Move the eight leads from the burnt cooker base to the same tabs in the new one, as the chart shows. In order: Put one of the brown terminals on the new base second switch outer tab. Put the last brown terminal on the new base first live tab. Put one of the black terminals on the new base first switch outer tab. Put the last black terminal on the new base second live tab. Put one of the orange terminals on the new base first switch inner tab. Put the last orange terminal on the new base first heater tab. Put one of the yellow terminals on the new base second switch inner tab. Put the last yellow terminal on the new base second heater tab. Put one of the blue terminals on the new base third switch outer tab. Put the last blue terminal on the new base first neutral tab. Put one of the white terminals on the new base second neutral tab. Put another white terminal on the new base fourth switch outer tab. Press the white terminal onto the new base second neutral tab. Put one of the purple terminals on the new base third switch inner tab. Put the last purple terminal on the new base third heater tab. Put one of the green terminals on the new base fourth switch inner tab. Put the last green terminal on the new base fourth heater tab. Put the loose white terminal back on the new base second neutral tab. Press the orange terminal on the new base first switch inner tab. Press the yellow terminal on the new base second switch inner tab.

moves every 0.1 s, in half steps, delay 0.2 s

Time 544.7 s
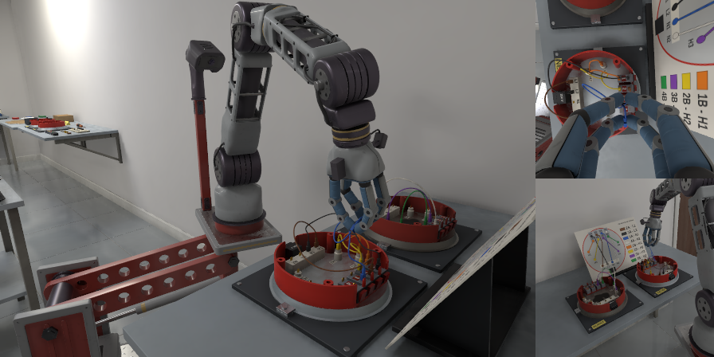C516 R537561397522595520566500425000t518492647i518508647m482508647r482493647e490473468

R484496513526498473500
R484498513526500475500
R482498515524500475500
R481498522522498476500
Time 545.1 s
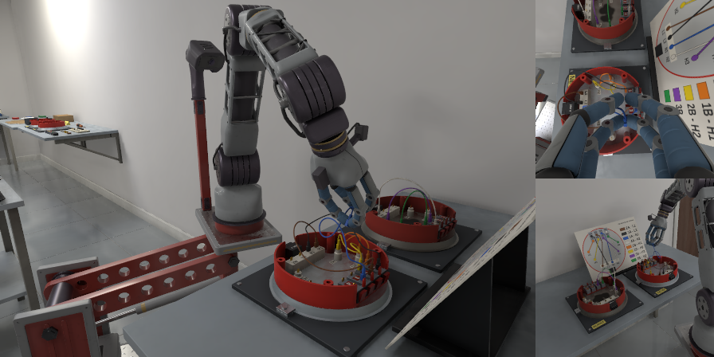C516 R534559400540584537567501426000t518492647i518508647m482508647r482493647e486475462

R472498535519498480500
R460502550514500485500
R450506563507500493500
R449516570504500497500
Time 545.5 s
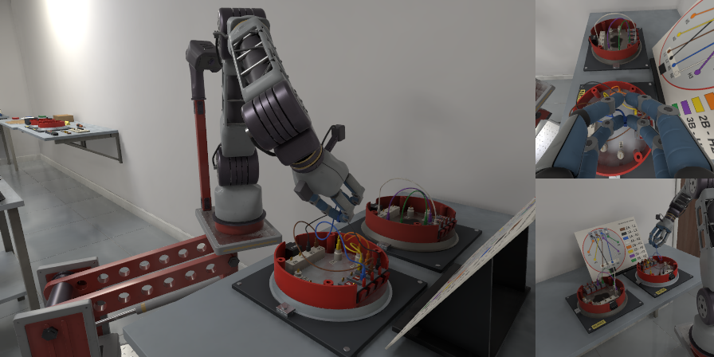C516 R529558406552570549568501427000t518492647i518508647m482508647r482493647e481475462

R457536556
R470556538
R481566520500498502500
R485566509
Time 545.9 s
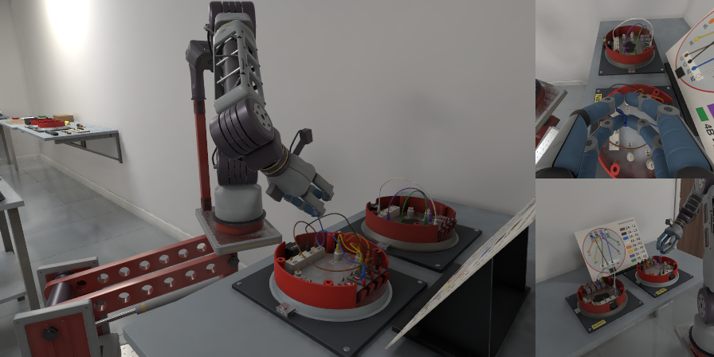C516 R519564419554567550567501426000t518492647i518508647m482508647r482493647e477471467

R487554504
R489538504
R492520501
hold
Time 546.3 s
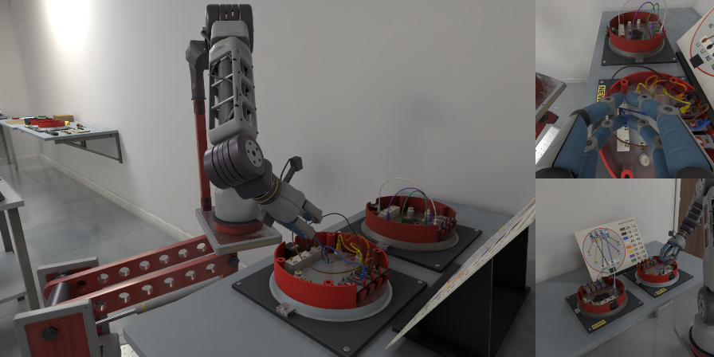C516 R516577421554567551568501427000t518492647i518508647m482508647r482493647e476474462

hold
hold
hold
hold
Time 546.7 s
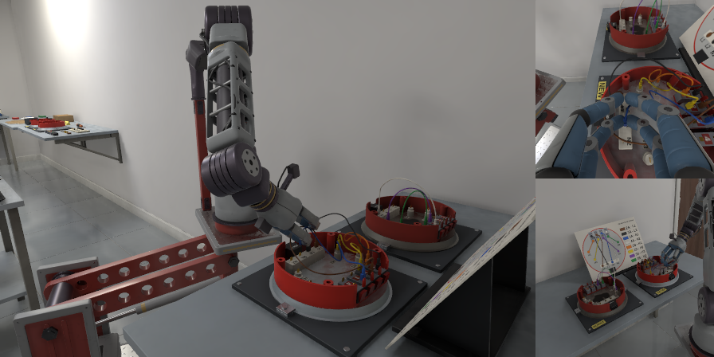C516 R515578421553567551568501427000t518492647i518508647m482508647r482493647e476475462

R499506506500502498500
R500514510497504496500
R497518509
R495518505498502498500
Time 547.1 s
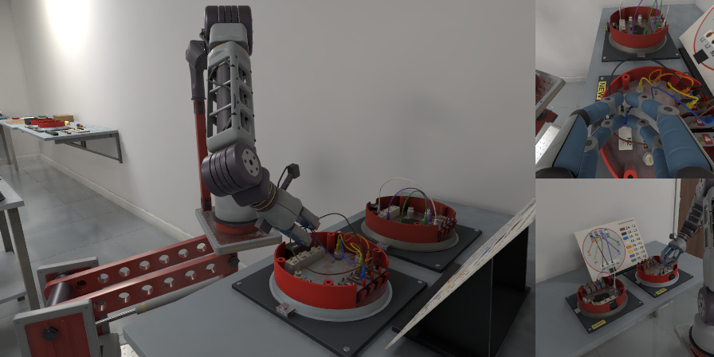C516 R515579422554567550567501426000t518492647i518508647m482508647r482493647e476474462

R496516501
R498512498
R500508500
R500506500
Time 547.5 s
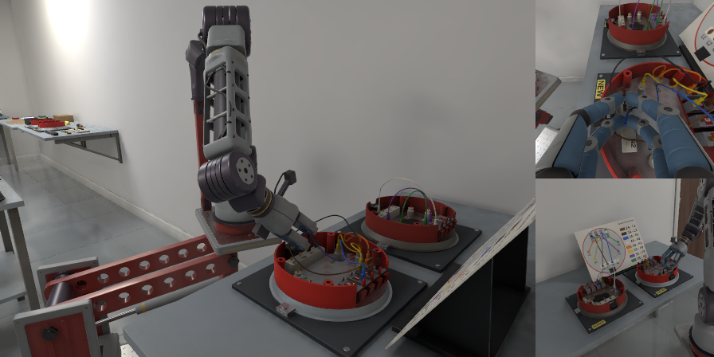C516 R515583423556567548566499425000t518492647i518508647m482508647r482493647e475475461

R502506500
hold
R500502498
R498502498
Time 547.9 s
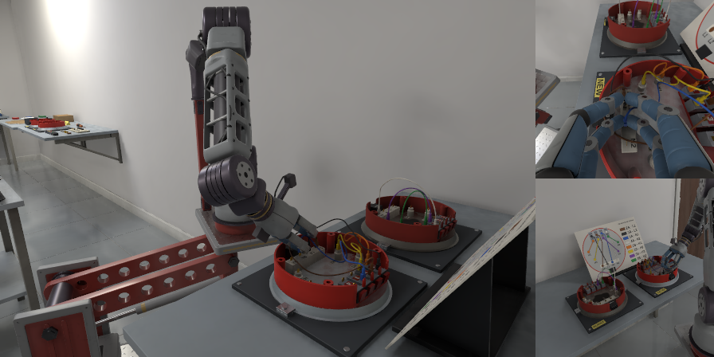C516 R515584423556567548566499425000t519492647i518508647m482508647r482493647e475476460

R496502501
R496502503
hold
R498502502500500500500
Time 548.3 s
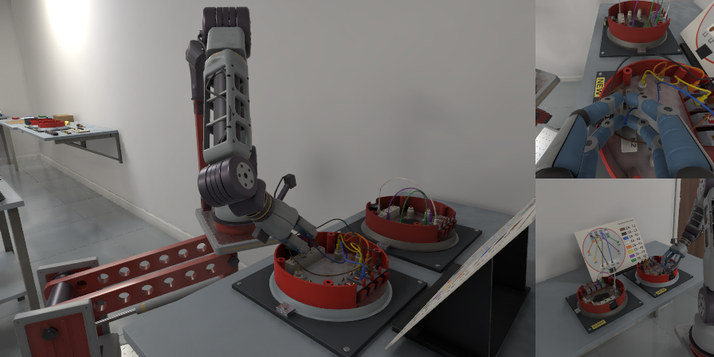C516 R514584423556567548566498425000t519492647i518508647m482508647r482493647e475476460

hold
hold
R498510502500498500500
R499520504498498498500
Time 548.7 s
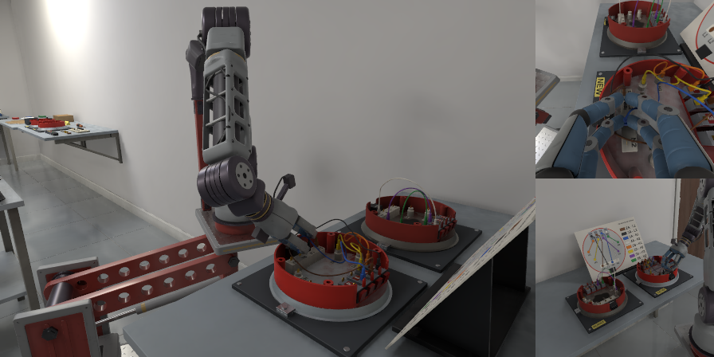C516 R514584423556567548566498425000t519492647i518508647m482508647r482494647e475475460

R499526504
R498526502
hold
R499524504
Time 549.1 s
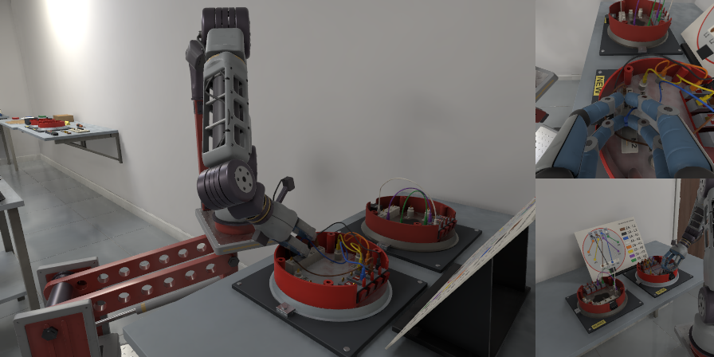C516 R514586423556567548567497426000t519492647i518508647m482509648r482495646e475476459

hold
R498522502
R496514503
R496506503
R496504501
hold
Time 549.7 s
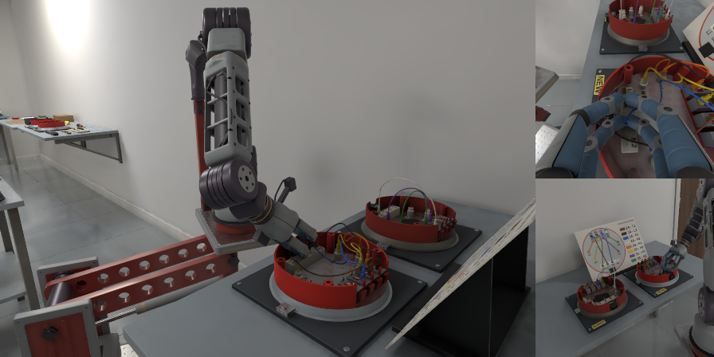C516 R514586423555568548567497426000t519491647i518508647m482509648r482494646e475476460

hold
Rm500457468r500540470
Rm500495496r500501498
Rm500512499r500490500
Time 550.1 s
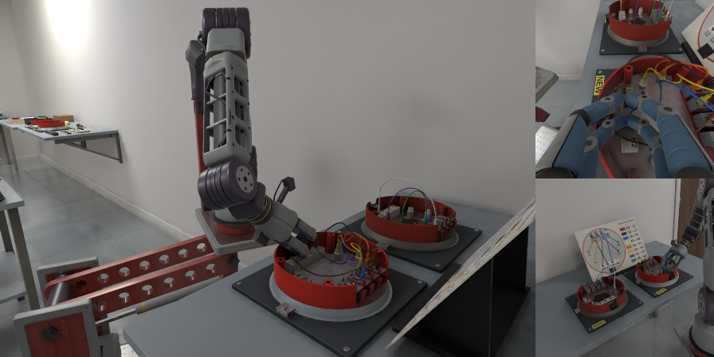C516 R514586423556567548567497426000t519492647i518508647m482509648r482494646e475476459

Rr500488500
Rm500513499r500487500
R496506503m500503501r500485501
R494506503500500498500m500496501r500485503
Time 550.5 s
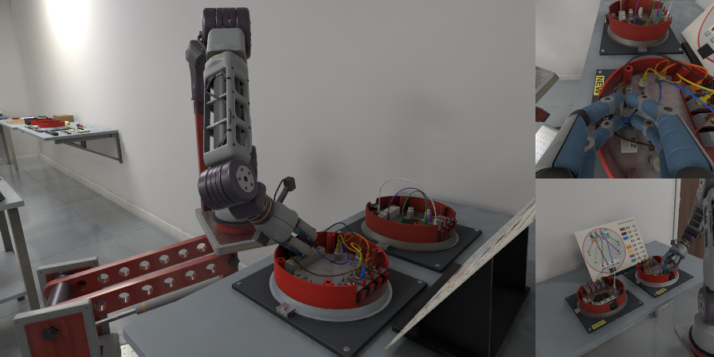C516 R515586423556568548567497426000t519492647i518508647m482519646r482492645e475476459

R494506503m500492502r500485506
Rm500493501r500489505
Rr500492505
Rr500492505
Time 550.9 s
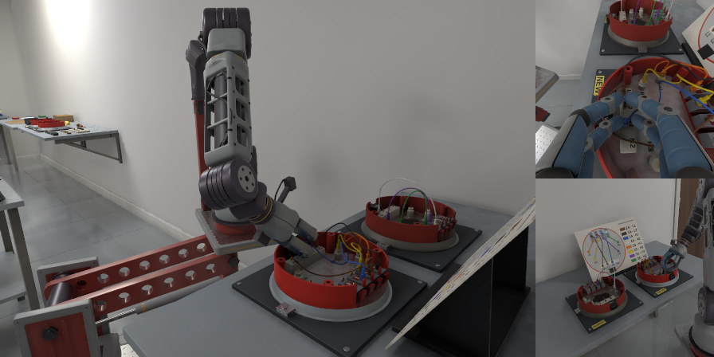C516 R515586423556568548568497426000t519492647i518508647m482515648r482490647e476476459

Rr500493504
Rr500494502
R494504501r500496499
R493502497r500497497
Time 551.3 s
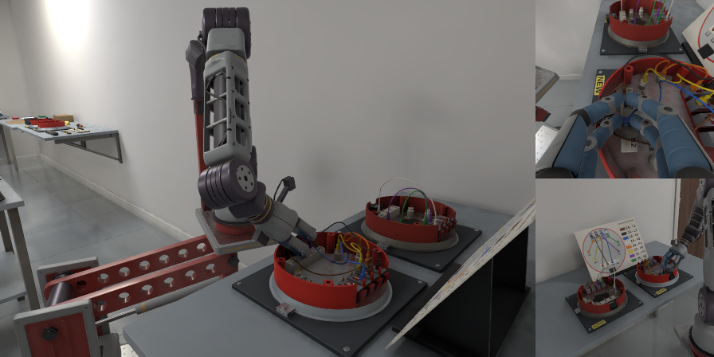C516 R514586423556568548567497426000t519492647i518508647m482513648r482490649e475476459

R491498495r500494498
R489492494r500493498
R489488494
R491484493r500493502
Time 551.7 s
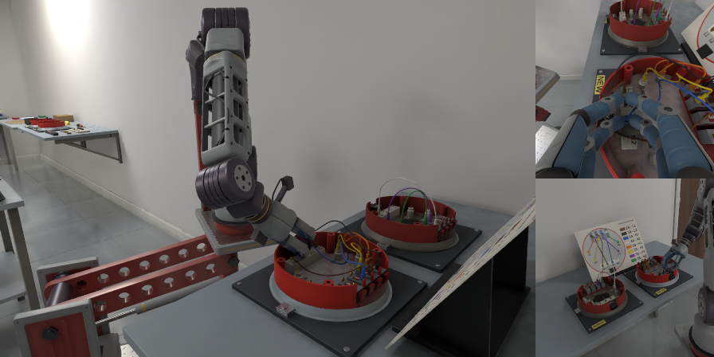C516 R513585422556567548567497426000t518492647i518508647m482513648r482492645e475476459

R487482498r500495504
R490486502m500500499r500500503
R496494503m500501499r500503501
Rm500501499r500504499
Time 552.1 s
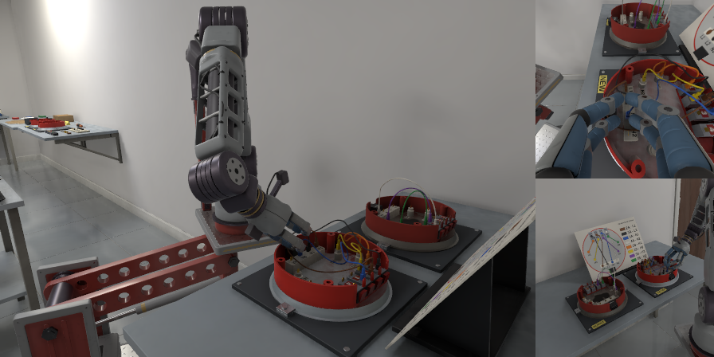C516 R511581422556567548567496426000t518492647i518508647m482513648r482485648e473475461

hold
R498498500r500501499
R494494503
R490488500
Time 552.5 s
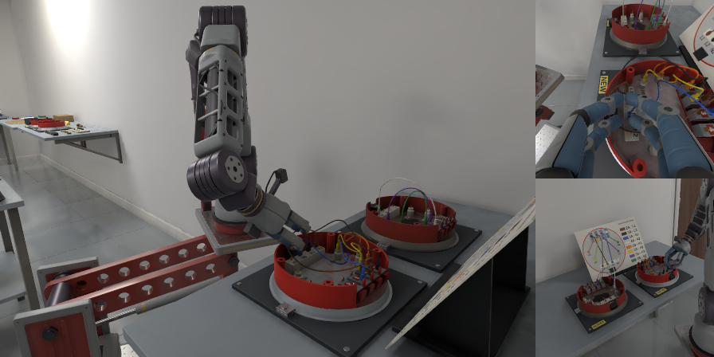C516 R511581422556567548567496426000t518492647i518508647m482514647r482489647e473475461

R484482493
R477474482
R469464475
R462456468
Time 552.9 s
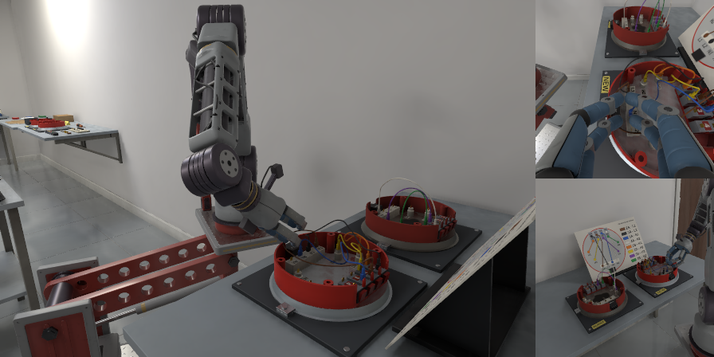C516 R507577420556567548567496426000t518492647i518508647m482514647r482489646e472474463

R455448463
R452444460
R452444460
R455448463
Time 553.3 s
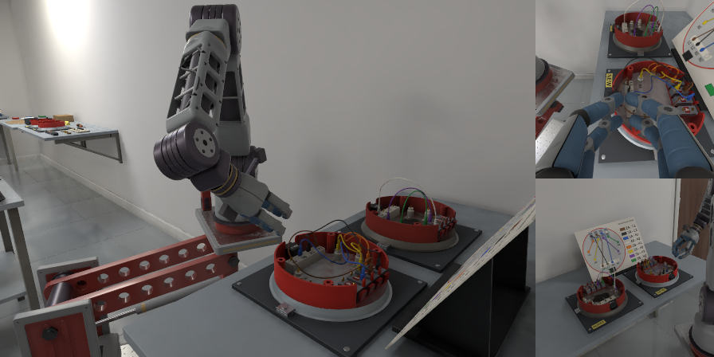C516 R498566412556567548567496426000t518492647i518508647m482514647r482489647e468474463

R462454468
R475470476
R490488490
R498498498
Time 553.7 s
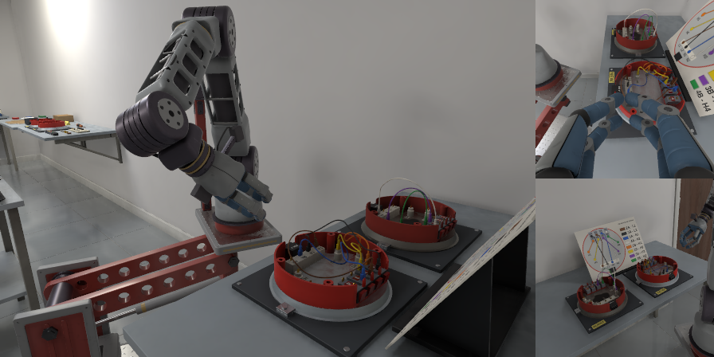C516 R490556405556567548567496426000t518492647i518508647m482514647r482489647e465475461

hold
hold
R509484505498500502500t500504500i500496500m500495499r500503500
R524470508495500507500m500494499r500505500
R548468518490500514500m500494500
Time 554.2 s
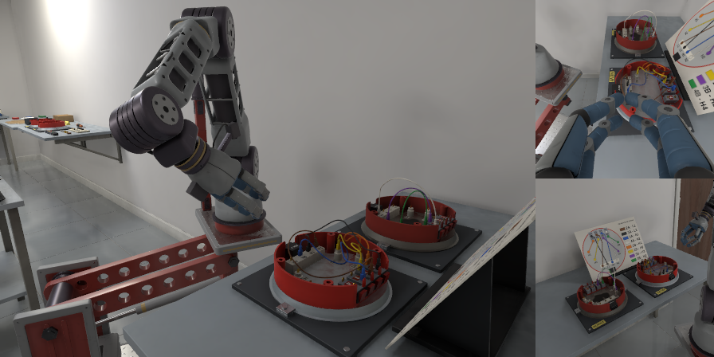C516 R490556405556567548567497426000t518492647i518508647m482514647r482489647e465475462

R570476528487500519500m500495500r500505500
R587486536484502523500m500495500
R598494538480502526500t500505498i500493497m500496498r500504498
R600496539478502526500i500492497m500496498r500505498
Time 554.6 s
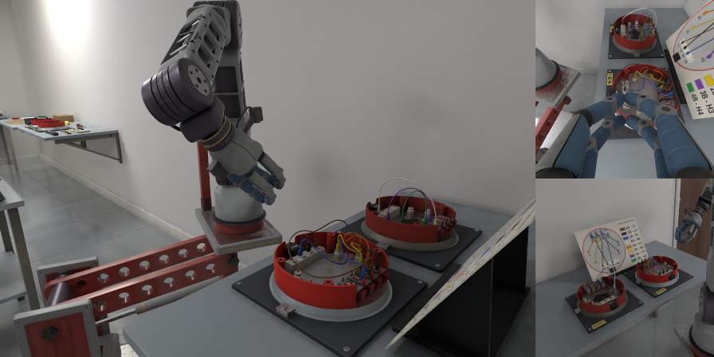C516 R501550410548577542567498426000t518494648i518507648m482508647r482494647e473468474

R600498539480502526500i500493497r500504498
R600498539480502526500t500505498i500492497m500496498r500505498
R601498541478502526500
R601498541478502526500
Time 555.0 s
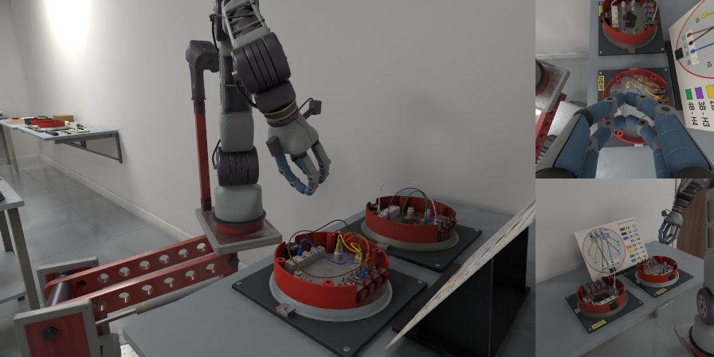C516 R523550418531591529567500425000t518494647i518507647m482507647r482494647e481463489

R602498539480502526500t500504498i500493497
R602498539480502526500
R600498539480502524500
R602500539478502524500m500495498
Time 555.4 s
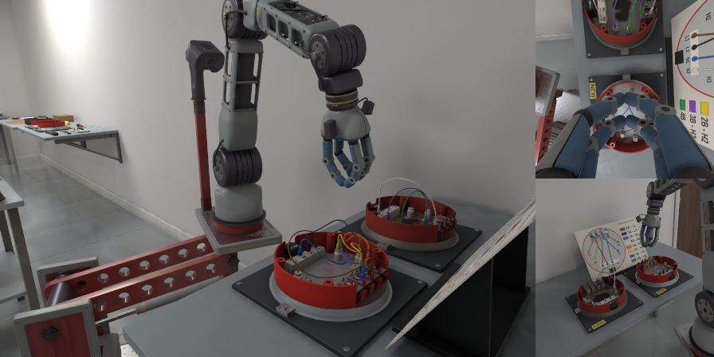C516 R545550427512598513565502424000t518494647i518506648m482507646r482495647e488462495

R602500539478502526500i500494497
R603500541480502526500
R600502539480504524500
R600504539478502524500t500504498
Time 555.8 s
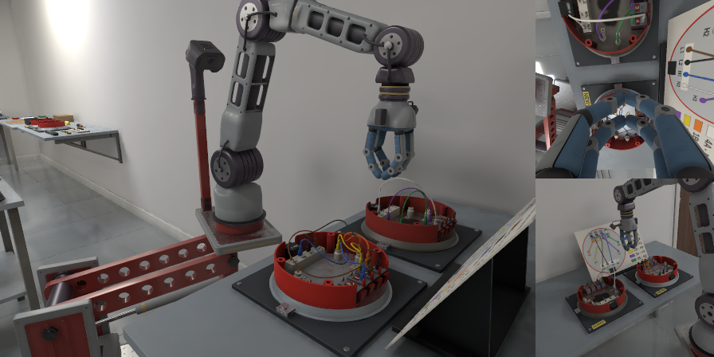C516 R566549435493600496564502423000t518494647i518506647m482507646r482495647e501465495

R600508539478502524500t500503498m500496498
R596520538478502526500i500494497r500504498
R589536533478502526500t500503498i500495497
R572560528478502524500
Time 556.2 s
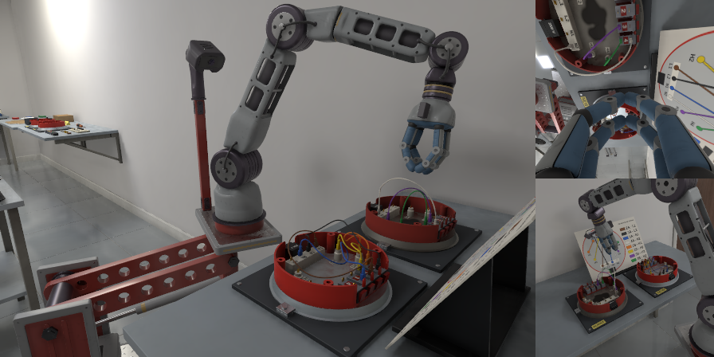C516 R588550444474594480562501422000t518494647i518506647m482507646r482495647e523474495

R552578521480502524500i500495498
R533586513481500522500i500495498
R517586507484500515500t500503498
R505568503491500508500i500495498
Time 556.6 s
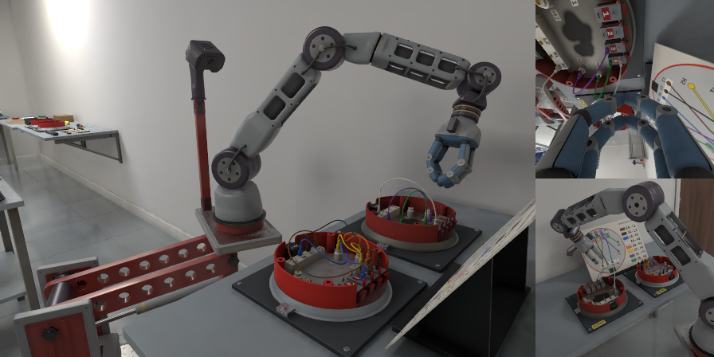C516 R601564449457584466561500421000t518494646i518506647m482507646r482495646e543488497

R500548500497500505500
R500524500
Rt500509496i500487494m500489494r500511494
Rt500521489i500471482m500473484r500527483
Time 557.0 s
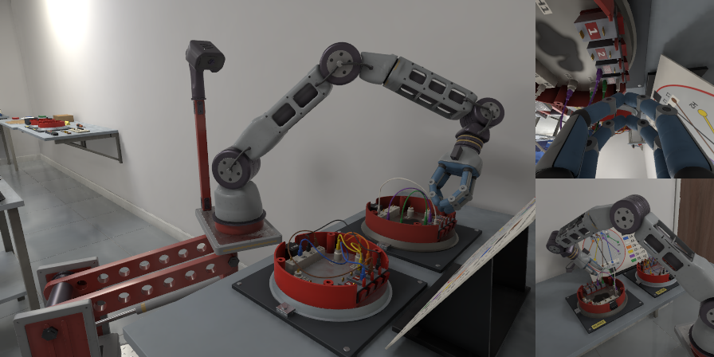C516 R602577450451578461561499421000t518494646i518506647m482507646r482495646e548493497

Rt500530480i500459468m500461470r500539470
Rt500514492i500474484m500460470r500539469
Rt500492501i500509501m500461470
hold
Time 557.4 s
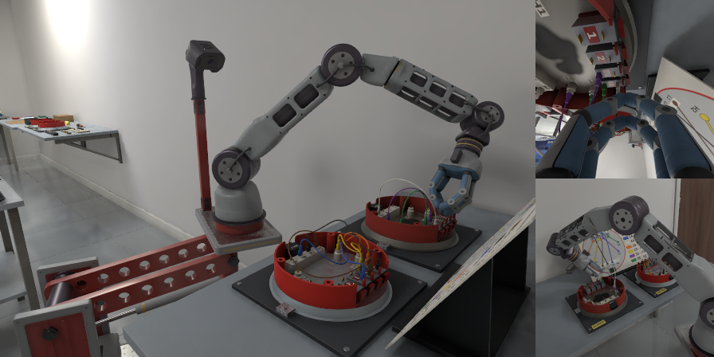C516 R603577450451578461561499421000t518496645i518505646m482506645r482496645e548493497

Ri500508501m500461470
hold
Rt500500501r500539469
Rt500501500
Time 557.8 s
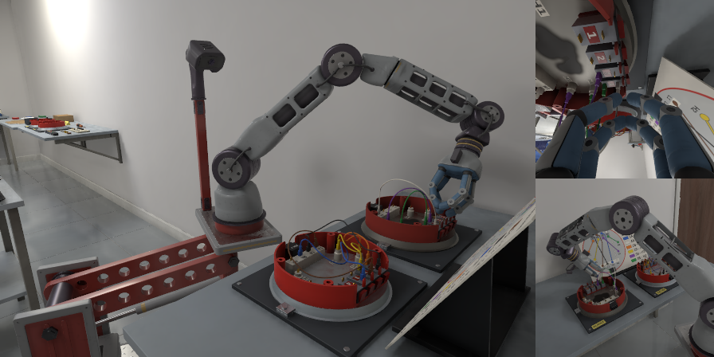C516 R603577450452578461561499421009t518488646i518513647m482506645r482496645e548493497

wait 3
R494506503
R487514506
R485518505
R484520503
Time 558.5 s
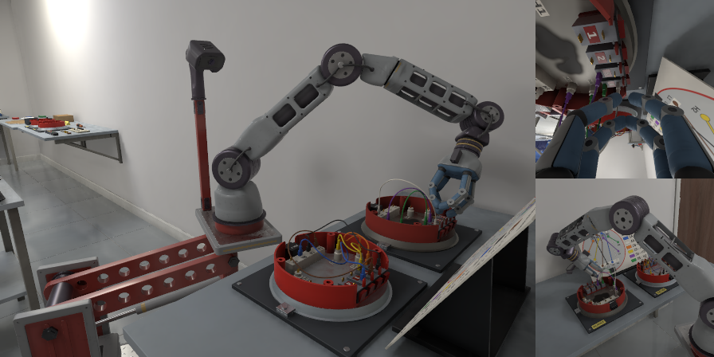C516 R602578450451578461561499421008t518489646i518513647m482506645r482496645e547492497

R487520496
R489520494
R493520493
R495516497t500499500
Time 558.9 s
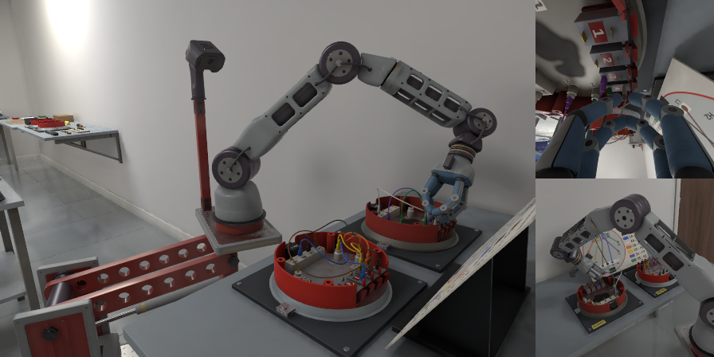C516 R599582450452578461561499421008t518489646i518513647m482506645r482497645e547492497

R498512498
hold
hold
hold
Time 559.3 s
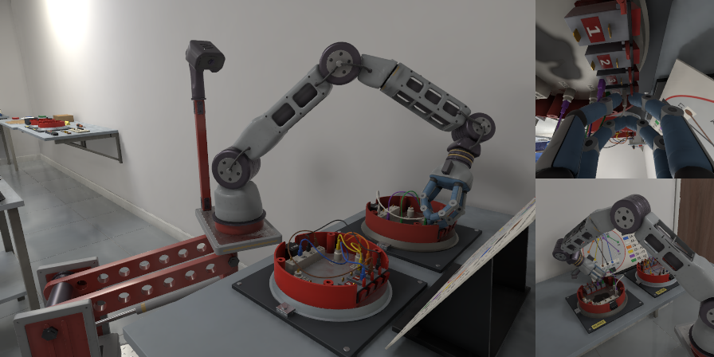C516 R598585450452579462561499421008t518489646i518513647m482506645r482497645e547492496

R498506498
R497506496
hold
R498506498t501499501
Rt501500502
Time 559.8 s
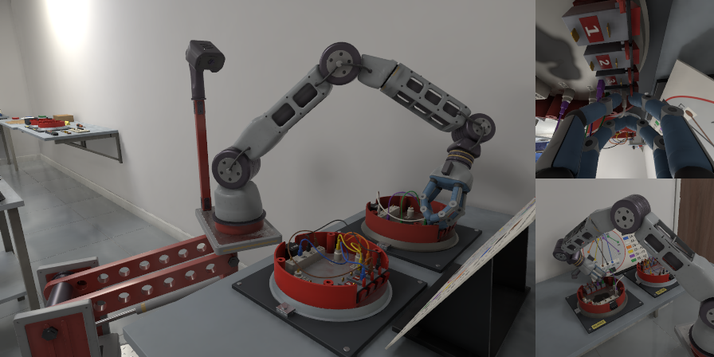C516 R598585449452579462561499421008t518489646i518513647m482506645r482497645e547492496

hold
Rt500499501i500495500
Rt500504500
Rt500506499
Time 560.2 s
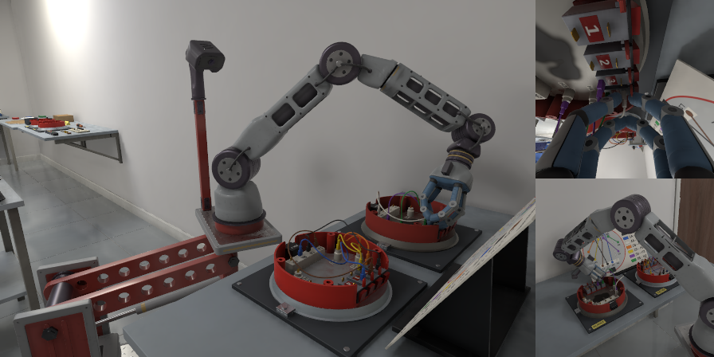C516 R598585449452579462561499421007t519490647i518512647m482506645r482497645e547492496

Rt500508499
Rt500509498i500495499
Rt500509497i500493498
Rt500508495i500491496
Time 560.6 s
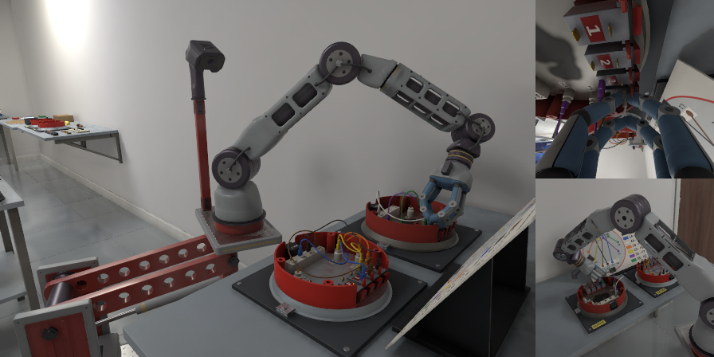C516 R598585450452579462561499421002t518492648i518510648m482506645r482497645e547492496

Rt501507494i500489495
Rt501507493i500488494
Rt501507493i500488494
Ri500487494
hold
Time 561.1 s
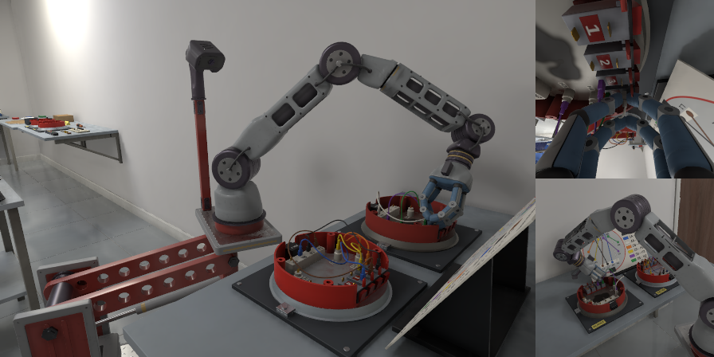C516 R598585449452579462561499421001t519491645i518509647m482506645r482497645e547492496

hold
Rt500495502i500501500m500475486r500525485
Rm500498502r500502502
hold
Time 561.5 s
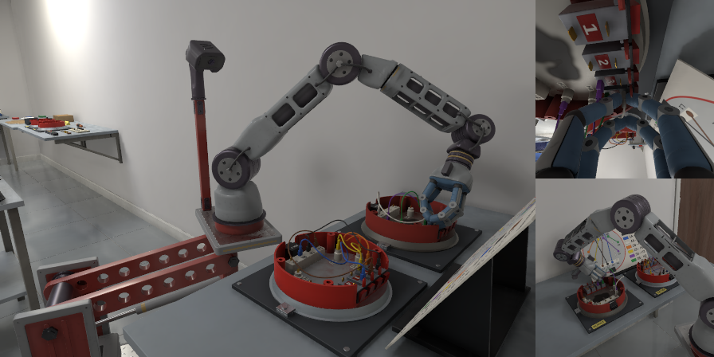C516 R597585449451579462561499421001t519491644i518508646m482506645r482497645e547492496

Rm500496500r500504500
Rr500503499
Rt500514494i500477488m500473484r500526484
Rt500528483i500458469m500455464r500544463
Rt500537471i500449450m500447443r500552442
